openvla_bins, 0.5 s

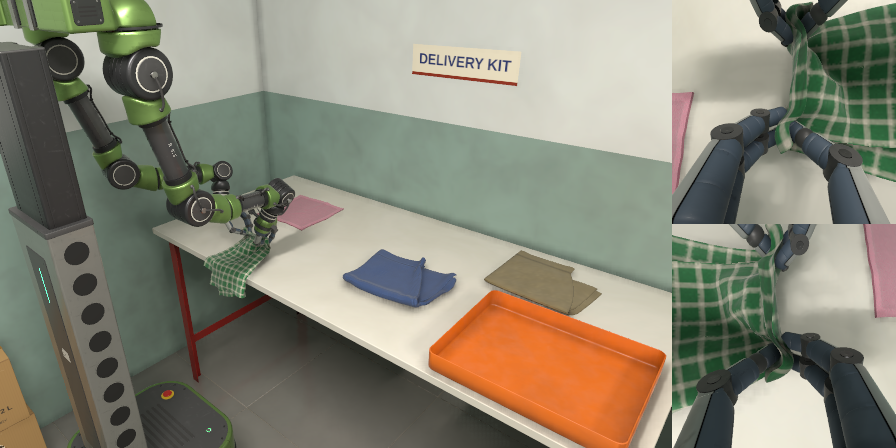R -251 56 1840, -12 50 86, 61 -64 46, 0, tips 0 -11 145, 12 5 145, -12 4 146. L -330 27 1905, 60 76 26, -61 64 -46, 0, tips 0 6 145, 12 -5 147, -12 -5 148. Base. Camera 1704, -2 -90 -43

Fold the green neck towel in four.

132 130 134 125 127 131 0 128 128 128 128 128 128 128 128 128 132 130 134 126 127 129 0 128 128 128 128 128 128 128 128 128 128 128 128
